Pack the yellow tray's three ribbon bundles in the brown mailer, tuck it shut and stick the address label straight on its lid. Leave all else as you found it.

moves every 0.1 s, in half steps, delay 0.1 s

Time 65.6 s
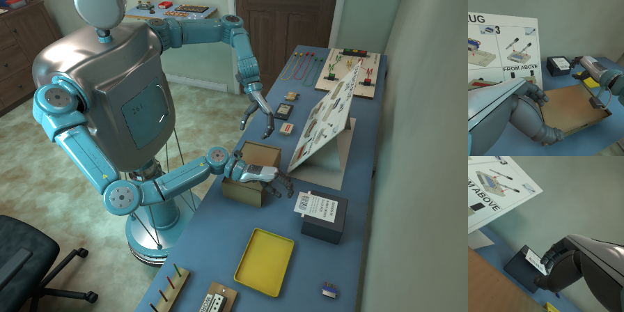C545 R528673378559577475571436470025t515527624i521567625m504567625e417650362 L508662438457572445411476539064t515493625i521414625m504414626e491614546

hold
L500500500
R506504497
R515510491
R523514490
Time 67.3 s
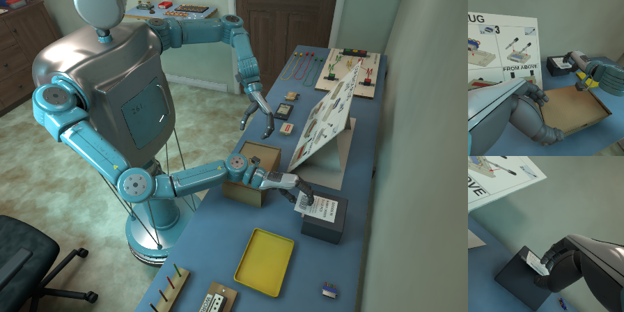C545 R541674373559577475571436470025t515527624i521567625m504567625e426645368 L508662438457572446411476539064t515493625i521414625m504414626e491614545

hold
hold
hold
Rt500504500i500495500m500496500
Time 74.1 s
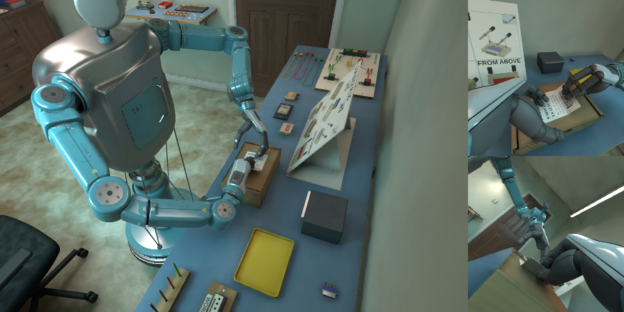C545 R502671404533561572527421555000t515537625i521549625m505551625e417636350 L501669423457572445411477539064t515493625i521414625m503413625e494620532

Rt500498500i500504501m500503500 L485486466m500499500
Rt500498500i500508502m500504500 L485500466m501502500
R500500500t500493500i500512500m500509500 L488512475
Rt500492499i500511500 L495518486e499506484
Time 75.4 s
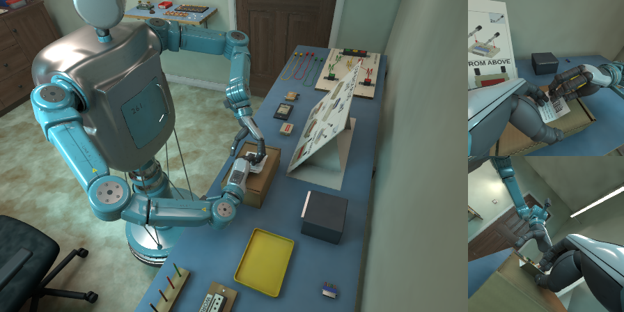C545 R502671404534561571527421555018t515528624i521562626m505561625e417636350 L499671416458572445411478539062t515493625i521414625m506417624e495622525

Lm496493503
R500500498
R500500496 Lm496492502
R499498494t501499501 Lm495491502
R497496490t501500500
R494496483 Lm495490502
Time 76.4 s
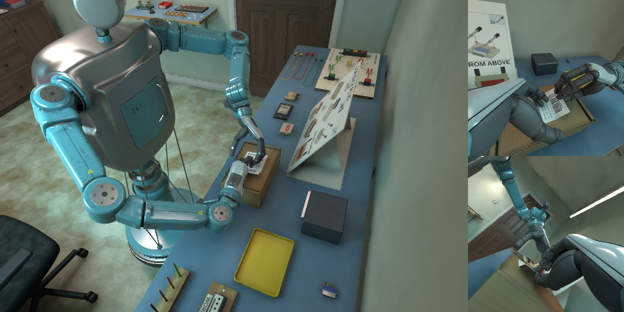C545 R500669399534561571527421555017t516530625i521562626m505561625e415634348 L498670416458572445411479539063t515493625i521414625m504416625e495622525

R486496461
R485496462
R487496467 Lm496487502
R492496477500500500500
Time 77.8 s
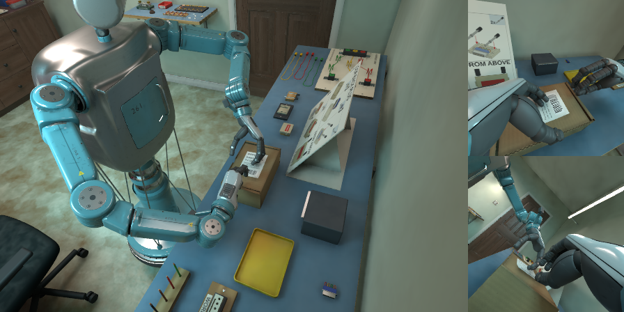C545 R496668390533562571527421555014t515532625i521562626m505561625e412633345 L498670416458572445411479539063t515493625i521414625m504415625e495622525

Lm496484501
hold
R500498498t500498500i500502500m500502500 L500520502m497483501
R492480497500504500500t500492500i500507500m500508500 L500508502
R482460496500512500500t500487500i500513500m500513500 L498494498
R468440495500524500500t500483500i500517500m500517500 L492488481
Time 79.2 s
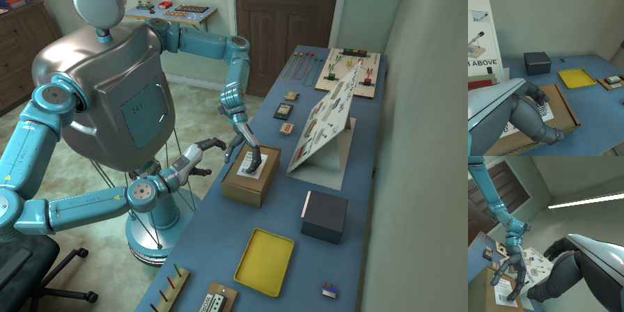C545 R477642387560562551547422540070t515504625i521589626m504589625e372619330 L494670407457572446411476539064t515493625i521414625m505413625e495624515

L500488504m499503500
L504470516
L509456531m500499500
L519444554
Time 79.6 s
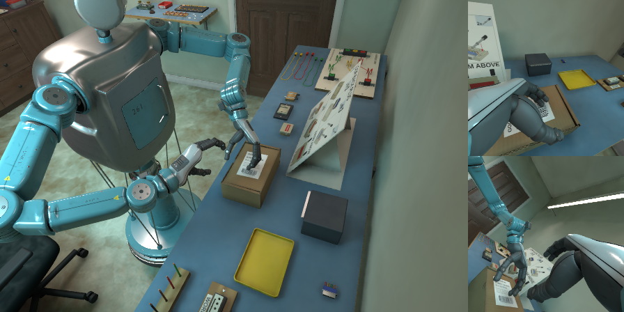C545 R477642387560562551548421539070t515504625i521589626m504589625e372619330 L495665410457572446411476539063t515493625i521414625m504416625e496620519

L527434575
L532432591e492450592
L533438597e483452597
L535444600e475458594
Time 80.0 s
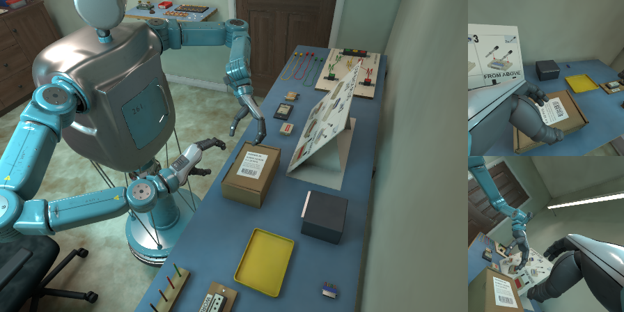C545 R477642387560562551548421539070t515504625i521589626m504589625e372619330 L501651428457572446411476538063t515493625i521414625m504414625e494611537

L535448600
L530458585
L522470566
L513482537
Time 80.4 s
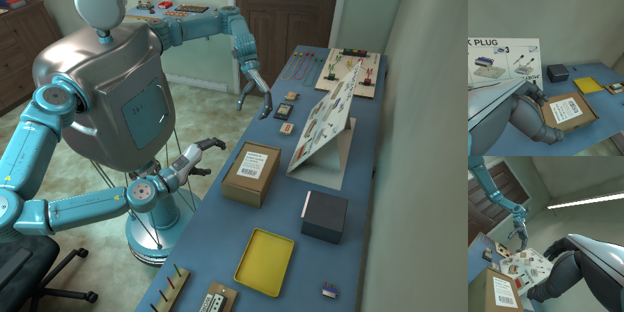C545 R477642387560562551548421539070t515504625i521589626m504589625e372619330 L507642446457572446411476539063t515493625i521414625m504414625e488606553

hold
L502500502
hold
hold
hold
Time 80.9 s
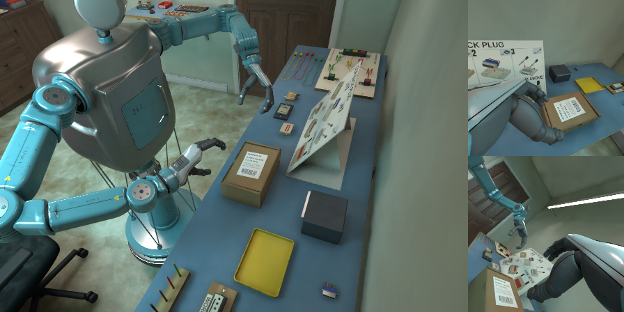C545 R477642387560562551548421539070t515504625i521589626m504589625e372619330 L507641448457572446411476539063t515493625i521414625m504414625e487605554

hold
hold
R498498500
hold
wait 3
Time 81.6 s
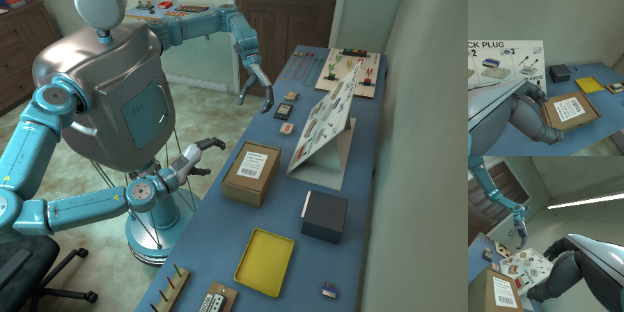C545 R477641387560562551548421539070t515504625i521589626m504589625e372619330 L507641448457572446411476539063t515493625i521414625m504414625e487605554

hold
hold
hold
hold
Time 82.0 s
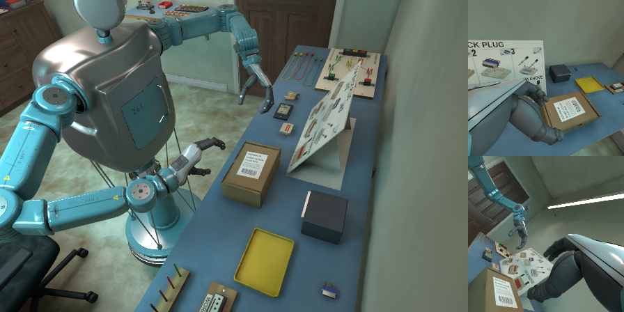C545 R477641387560562551548421539070t515504625i521589626m504589625e372619330 L507641448457572446411476539063t515493625i521414625m504414625e487605554

hold
hold
hold
hold
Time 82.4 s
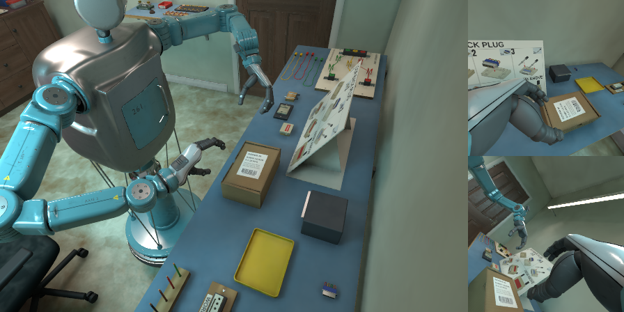C545 R477641387560562551548421539070t515504625i521589626m504589625e372619330 L507641448457572446411476539063t515493625i521414625m504414625e487605554

done
